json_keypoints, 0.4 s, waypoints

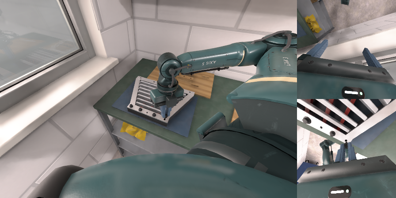R 283 -264 84, -13 3 -99, -26 -96 1, 10. L 398 213 312, 0 0 -100, 0 100 0, 110. Base. Head -35 47. Camera 94 -46 472, 56 -39 -73, -57 -82 0
{"right": {"points": [298.5, -267.5, 202.7, 287.1, -249.3, 83.7, 279.1, -278.7, 83.9]}, "left": {"points": [398.1, 213.3, 431.6, 398.1, 278.2, 311.5, 398.1, 148.2, 311.6]}, "base": [0.0, 0.0, 0.000], "head": [-0.612, 0.820]}

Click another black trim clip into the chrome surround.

{"right": {"points": [299.5, -268.3, 190.0, 286.8, -254.1, 71.1, 281.5, -273.4, 71.1]}, "left": {"points": [398.3, 213.5, 431.5, 398.2, 278.3, 311.4, 398.3, 148.3, 311.5]}, "base": [-0.2, -0.1, -0.001]}
